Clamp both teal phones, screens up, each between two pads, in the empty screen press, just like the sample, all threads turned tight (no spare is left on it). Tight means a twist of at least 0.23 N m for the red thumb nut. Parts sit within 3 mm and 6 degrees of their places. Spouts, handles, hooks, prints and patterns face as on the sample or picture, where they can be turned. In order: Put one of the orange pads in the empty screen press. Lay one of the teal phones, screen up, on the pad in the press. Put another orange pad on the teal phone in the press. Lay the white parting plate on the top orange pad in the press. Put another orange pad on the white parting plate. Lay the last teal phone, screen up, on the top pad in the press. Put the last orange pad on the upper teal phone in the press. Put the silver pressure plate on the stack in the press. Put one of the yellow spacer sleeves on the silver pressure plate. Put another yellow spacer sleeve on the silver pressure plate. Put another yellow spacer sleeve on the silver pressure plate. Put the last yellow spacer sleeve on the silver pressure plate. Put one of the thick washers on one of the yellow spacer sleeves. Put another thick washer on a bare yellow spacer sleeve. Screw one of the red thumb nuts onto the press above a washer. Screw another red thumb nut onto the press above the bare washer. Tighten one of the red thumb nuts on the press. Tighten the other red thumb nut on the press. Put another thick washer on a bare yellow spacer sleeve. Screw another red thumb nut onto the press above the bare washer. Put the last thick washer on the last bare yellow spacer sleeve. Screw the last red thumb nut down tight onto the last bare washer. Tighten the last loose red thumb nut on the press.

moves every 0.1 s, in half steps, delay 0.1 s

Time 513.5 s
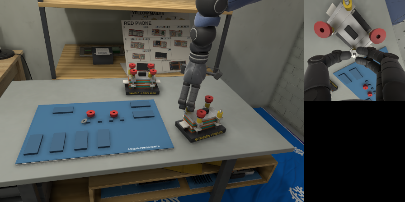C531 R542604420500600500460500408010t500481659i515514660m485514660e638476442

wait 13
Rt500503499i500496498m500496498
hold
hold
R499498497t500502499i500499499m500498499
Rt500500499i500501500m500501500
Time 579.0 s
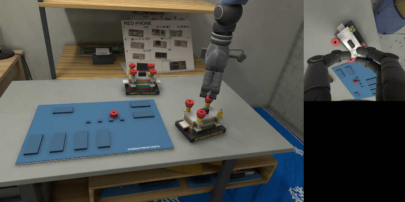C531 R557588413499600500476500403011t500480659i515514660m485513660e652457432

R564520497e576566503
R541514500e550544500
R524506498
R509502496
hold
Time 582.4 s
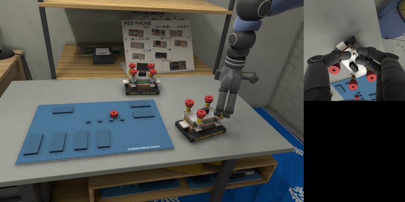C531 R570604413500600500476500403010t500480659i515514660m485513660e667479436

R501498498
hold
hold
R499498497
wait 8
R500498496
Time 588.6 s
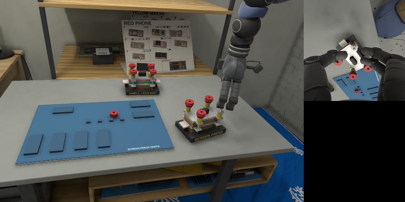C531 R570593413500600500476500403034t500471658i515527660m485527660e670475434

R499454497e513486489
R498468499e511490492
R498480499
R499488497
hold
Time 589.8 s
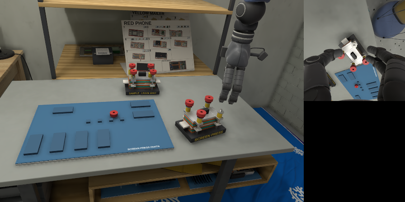C531 R570584413500600500476500403085t500446676i515554677m485554677e672469431

Ri500522500m500522500
Rt500488497i500513498m500514498
Rt500495499
Ri500504499m500504499
hold
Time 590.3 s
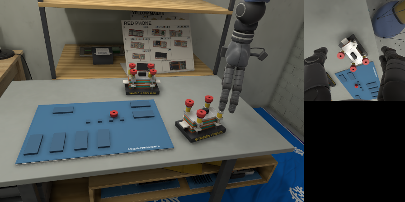C531 R570584413500600500476500403152t500408677i515589678m485590678e672469431

R494498499502498501500t500509500i500492500m500491500
R482498499502494501500t500512500i500488500m500488500
R461496501500484500500t500511500i500489500m500489500
R435496505500472500500t500508499i500490499m500489499
R413496509500458500500t500507500i500490500m500489500e414478519
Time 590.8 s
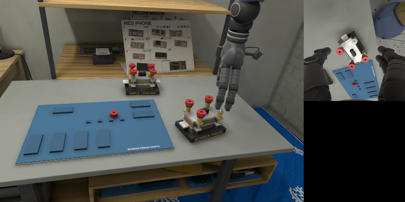C531 R565584414500600500484500401135t500420677i515577679m485578678e667468432

R398498510500448500500t500506500i500489500m500489500e401474518
R396496511502438501500t500506500i500489500m500488500
R394496510502434501500t500507500i500489500m500488500
R396496511502430501500t500508500i500489500m500488500e399484508
R393496511502426501500t500508499i500489500m500488500e400484504
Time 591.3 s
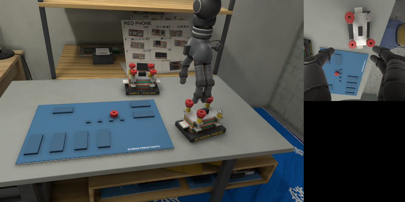C531 R538584417501600500536500407106t500431677i515560678m485559678e640462437

R394498510502422501500t500509499i500489500m500488500e402488500
R394502510499422502500t500509500i500488500m500488500e401492497
R396508511499422502500t500509500i500488500m500488500e403496494
R397518512502422501500t500509500i500488500m500488500e401502493
R400530511502422501500t500510500i500488500m500488500e399510492
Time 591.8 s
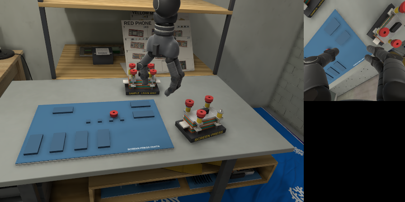C531 R510586421501600499588499452075t500445677i515543678m485541678e612457436

R402538512501424503500t500512500i500489500m500495500e402514491
R408550508501428503500t500512500i500494500m500495500
R415558510501432503500t500512500i500496500m500497500
R423564510502438501500i500499500m500499500
R429562508503444504500t500502499i500496499m500496499
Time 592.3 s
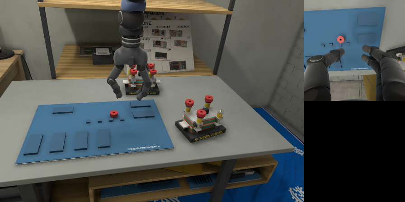C531 R486599424501600499599499516047t500462677i515531678m485532678e585461433

R440556505503456504500t500503500i500499500m500499500
R452546503502468501500t500502500i500499500m500499500e454554504
R467532502502478501500t500505499i500498499m500498499e472552509
R481520501501488503500t500501500i500501500m500499500
R490508501501494503500t500503500i500499500m500498500
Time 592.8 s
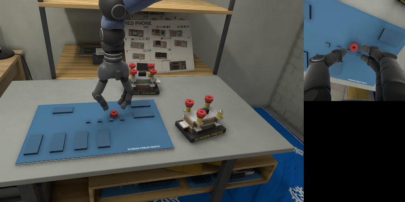C531 R472612426501600500588500547040t500467676i515529678m485529677e569471432

R495502497t500501501i500502501m500501501
Ri500501500
hold
R501498498m500501500
hold
hold
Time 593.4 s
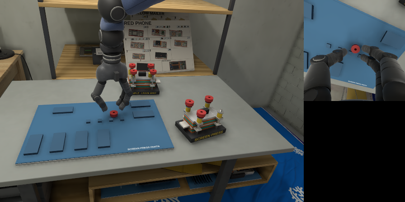C531 R471613426500600500587500548040t500468677i515530678m485530678e568473432

hold
R502504497501492498500
R502510497501486498500
R501518498500482500500
R501524498500482500500
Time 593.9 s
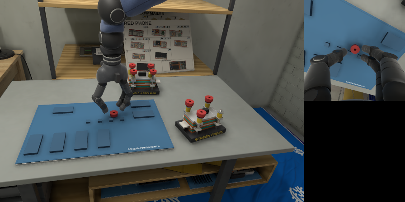C531 R472614426500600500584500554040t500468677i515530678m485530678e567473432

R501524498
R501520498
R501514498
R499510497
hold
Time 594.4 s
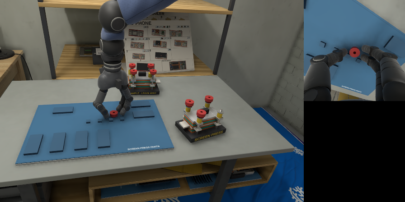C531 R472620426500600500580500559040t500468677i515530678m485530678e566476432

hold
hold
Rt500506500i500495500m500495500
hold
Rt500506500m500495500
Rt500506500i500495500m500495500
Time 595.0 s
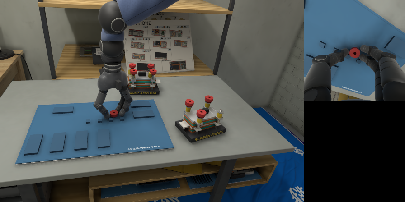C531 R472621426500600500581500559031t500473677i515526678m485526678e565477432

Rt500506500m500495500
Rt500506500i500495500m500495500
Rt500500499i500499500m500499500
Rt500505498i500497499m500496499
Rt500510496i500494498m500493497
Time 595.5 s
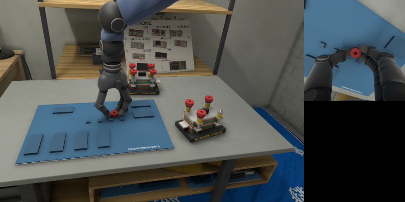C531 R472621426500600500581500559024t500476677i515523678m485523679e566477432

Rt500513495i500492497m500490496
Ri500492497
Ri500491497
hold
Rt500511496
hold
R501494498
R501488498
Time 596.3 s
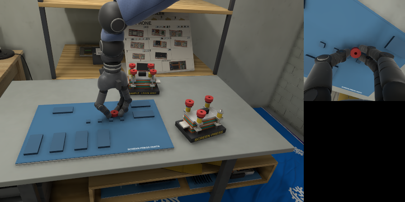C531 R472621426500600500581500559021t500479676i515522678m485522678e565477432

R499472497
R499454497
R499428497
R499406497e521444487
R507392495500494500500
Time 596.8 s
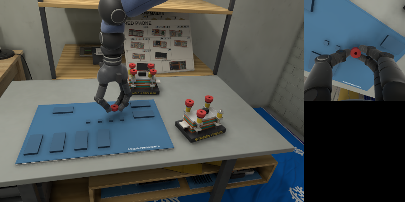C531 R472612427500600500581500559021t500479676i515522678m485522678e568471431

R517392494500488500500
R537400491500482500500
R561418488499480497500
R585440488499476497500
R598464484499474497500e587462505
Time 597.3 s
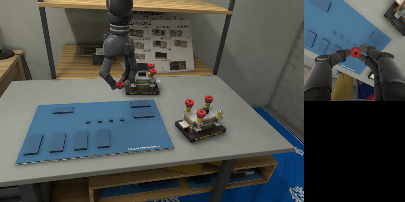C531 R480587425499600501573500568021t500479676i515522678m485522678e581454428

R606482481500472500500e592472508
R606494481498472499500e598502521
R608500482499470497500e604526531
R610500483499470497500
R608498482499468497500
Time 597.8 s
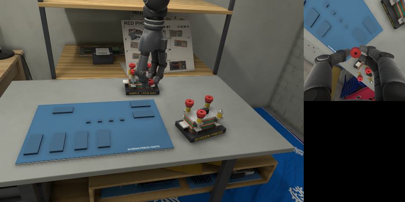C531 R507582421499600500554500584021t500479676i515522678m485522678e607450431

R607496480499468497500e604532519
R607498480501470498500e611542518
R610502483501472498500e611530507
R610502483499472497500e608518496
R606502481499472497500e607520493
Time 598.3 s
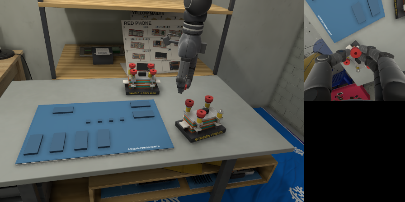C531 R536582417499600501529499596021t500479676i515522678m485522678e636455434

R604506482499474497500e606524490
R598508484499478497500e601528488
R586510486499484497500e589530488
R569508488499488497500e573528488
R549506491501492498500e553522491
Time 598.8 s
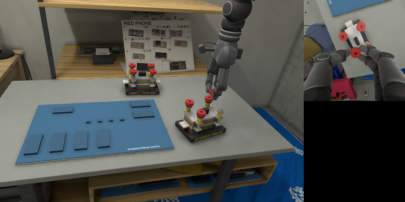C531 R562584413499600500508500600021t500479676i515522678m485522678e662461431

R529502493501494498500
R515500494
R506500497
R504498497
hold
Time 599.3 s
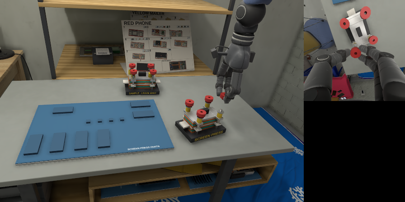C531 R570586412500600500503500600021t500479676i515522678m485522678e670464429

hold
hold
hold
hold
R499510497
R499524497
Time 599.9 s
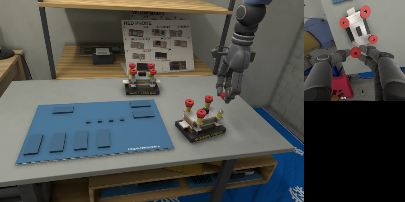C531 R570586412500600500503500600021t500479676i515522678m485522678e670464429

R498536499
R498538499
R499530497e498518508
R499516497
R499506497
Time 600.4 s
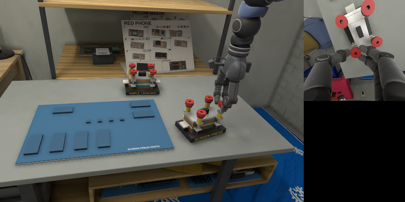C531 R570595412500600500503500600021t500479676i515522678m485522678e667468432

hold
R499498497
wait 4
R499500497
R499504497
R499506497
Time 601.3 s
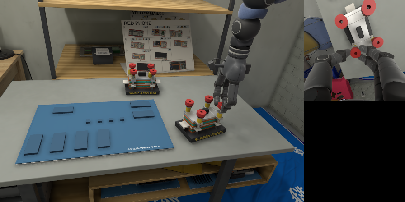C531 R570596412500600500503500600021t500479676i515522678m485522678e667468432

R499506497
R499508497
R499508497
R497504496
R499496497
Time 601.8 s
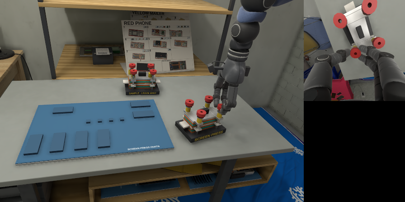C531 R570598412500600500503500600021t500478676i515522677m485522678e666470433

hold
hold
hold
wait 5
R497498496500514500500
R497498498500534500500
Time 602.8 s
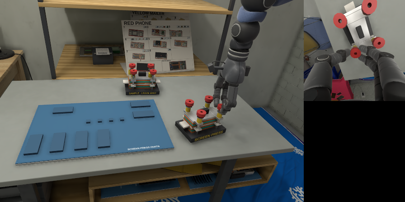C531 R570597412500600500503500600021t500478676i515522677m485522678e667470433

R495498497499564502500e504508500
R494498499499588502500
R494498499500598500500e505508503
R494498499500602500500
R495498502500602500500t500510497m500489497e504506500
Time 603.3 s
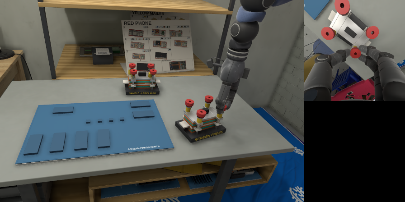C531 R570598413500600500559500581021t500479676i515521677m485523678e666471434

R495498502501602503500
R496498503502602501500e506508501
R497498501500602500500
R496498503499602502500e510506499
R498498503501602503500
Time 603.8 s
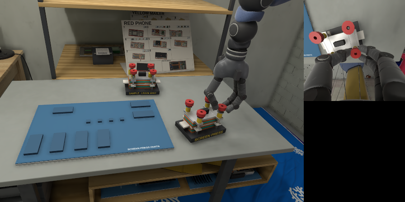C531 R569598413501600500600499503021t500479676i515521677m485523678e666471434

R499498502502602501500
R499498502502602501500e509512500
R499498502500602500500
R499498502499602502500e513508498
R502498501501602503500
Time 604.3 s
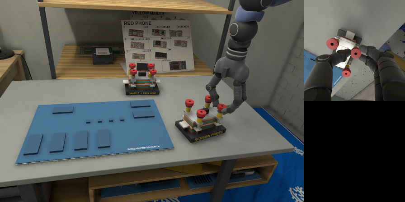C531 R570598414500600500563500422020t500480676i515521677m485524678e667473434

R502498501502602501500e510508499
R503498499500602500500
R501498498500602500500e512510500
R501498498502600501500
R501498498502598501500e505508498
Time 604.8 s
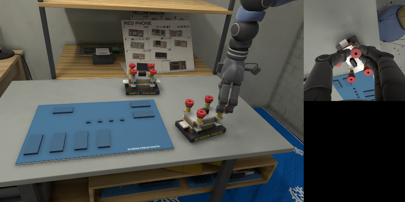C531 R571598414500600499477499403020t500480676i515522677m485523678e669474434

R501498498500598500500
R502498497500598500500e507506499
R500498496500598500500
R500498496502596501500e507506499
R500498496502596501500
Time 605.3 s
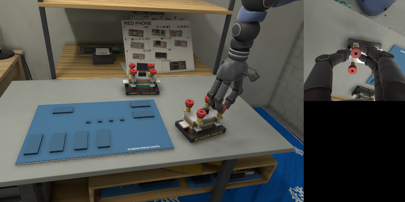C531 R571598414500600500410500456020t500479676i515521677m485523678e670475434

R500498496500598500500e505506498
R498498495500598500500
R498498495500598500500e504506500
R497498496500584500500
R497498496500562500500
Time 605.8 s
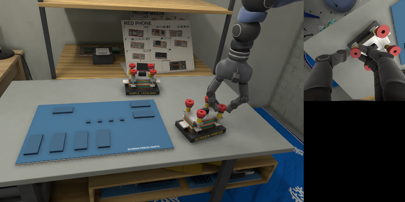C531 R571598413500600500409500540020t500479676i515521677m485523678e670476434

R499498497502536501500
R499498497502516501500e510502499
hold
R501498498500500500500
hold
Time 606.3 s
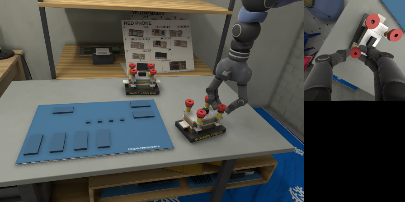C531 R571598413500600500425500567020t500479676i515521677m485522678e669476434

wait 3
R499498497t500506498i500496499m500493498
R499496497500498500500t500501500i500499500m500499500
Rt500499500i500501500m500501500
R501496498500494500500t500498500i500503500m500502500
R501496498500482500500t500497500i500504500m500503500
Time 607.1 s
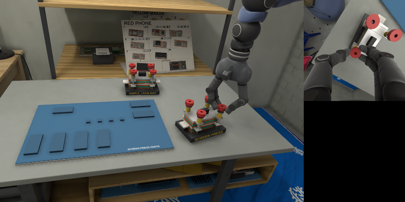C531 R571598413500600500425500566023t500477677i515522678m485524678e670476434

R499496497500466500500t500494500i500505500m500505500
R499496497501440498500t500494500i500505500e504500500
R501498498501416498500i500502500m500502500
R500498500501404498500e507500499
R500498500500402500500
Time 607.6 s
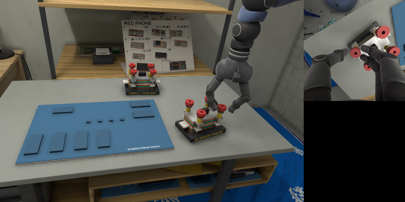C531 R571598413500600500402500521035t500470677i515528678m485529678e670476434

R500496500500402500500e506500497
R500498500500402500500
R497496501503402499500e505496498
R498498499503402499500
R497496498501402498500e504500500
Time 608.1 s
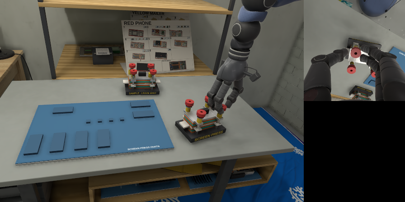C531 R571597414500600500422500437036t500470677i515528678m485529678e670475434

R498498499500404500500
R498498499500404500500e504500497
R499498497501402498500
R495496497501402498500
R495498497501402498500e502500501
